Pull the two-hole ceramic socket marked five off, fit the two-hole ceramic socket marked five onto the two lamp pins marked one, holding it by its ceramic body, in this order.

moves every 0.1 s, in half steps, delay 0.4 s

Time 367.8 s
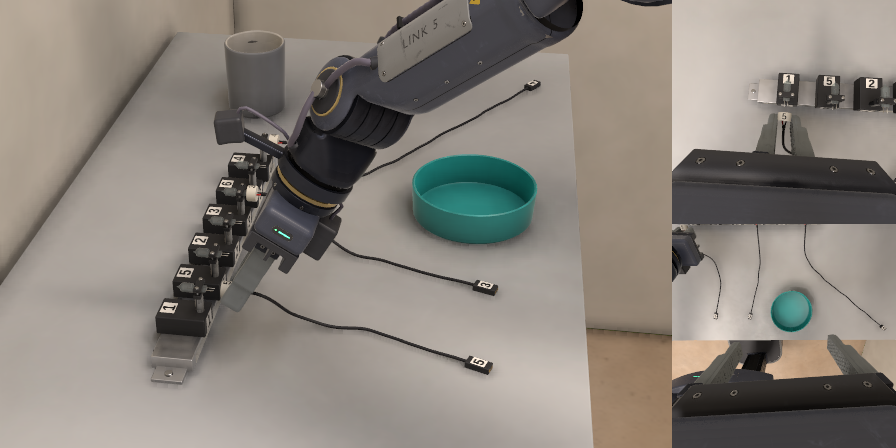C532 R532591517500600500507500600110e610520516 L476655463449586500515509598016e554554427

hold
L502500499
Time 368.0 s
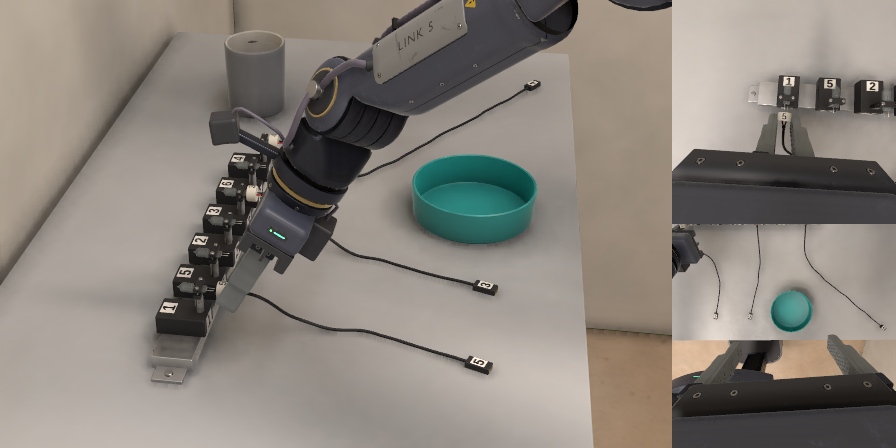C532 R532591517500600500507500600110e610520516 L475655463449586500515509598016e553555427

L500500500
L500500500
L500500500
L497498499
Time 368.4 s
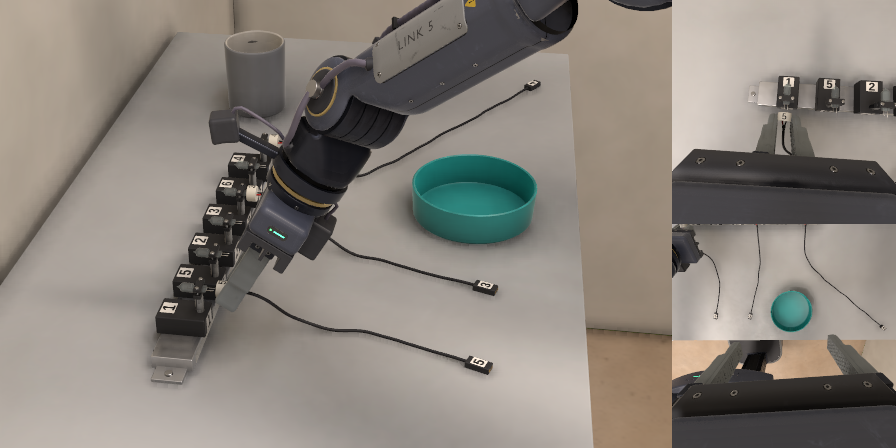C532 R532591517500600500507500600110e610520516 L475655464449586500515509598016e553555427

L496498499
L494498500
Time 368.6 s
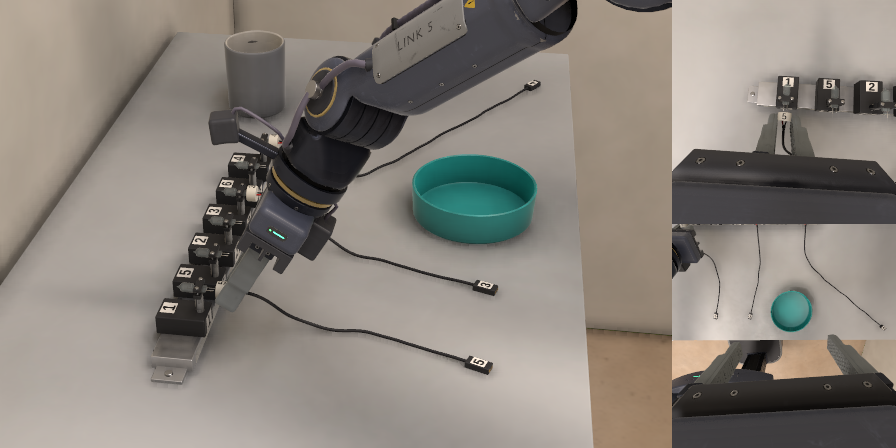C532 R532591517500600500507500600110e610520516 L475656464449586500515509598016e553555427

L494498500
L491498499
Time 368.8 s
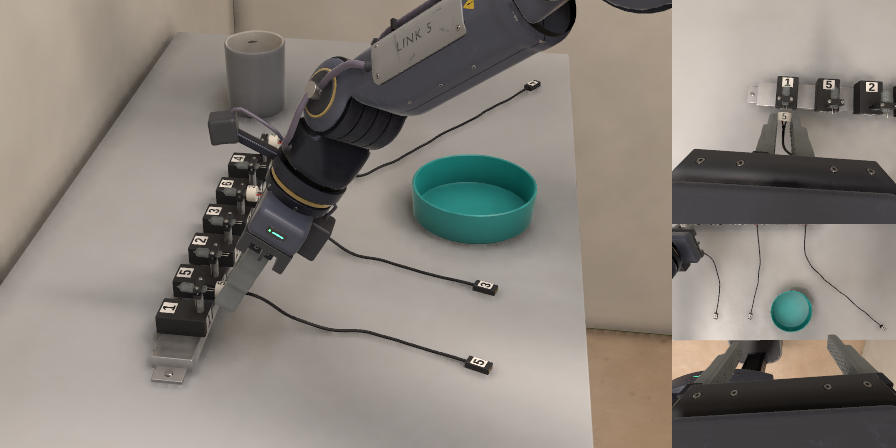C532 R532591517500600500507500600110e610520516 L475656464449586500515509598016e553555427

L490500501
L487498500
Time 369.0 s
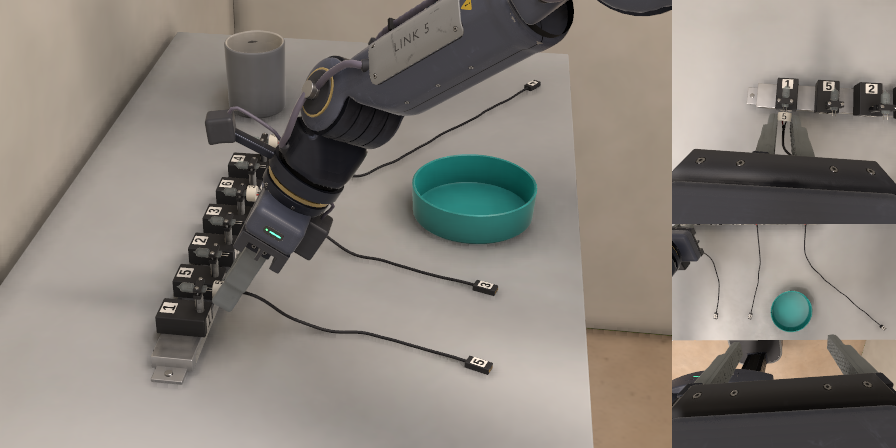C532 R532590517500600500507500600110e610520516 L474656464449586500515509598016e552556427

L487498500
L487500500
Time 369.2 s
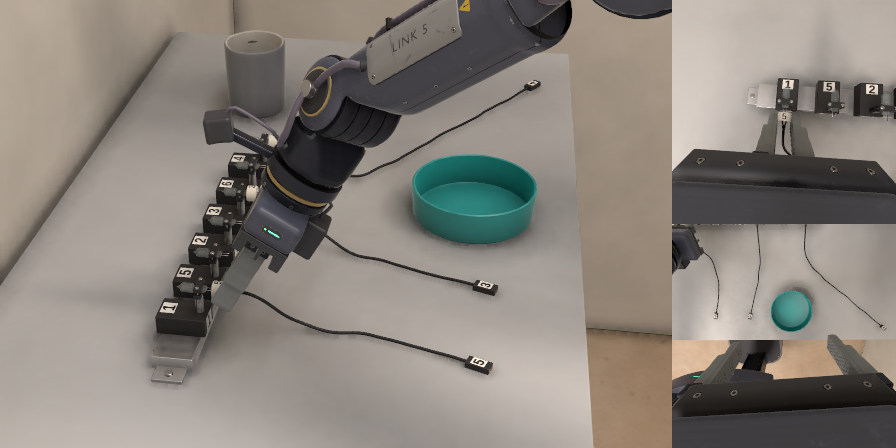C532 R533590517500600500507500600110e610520516 L474656464450586499515509598016e552556426

L490500501
hold
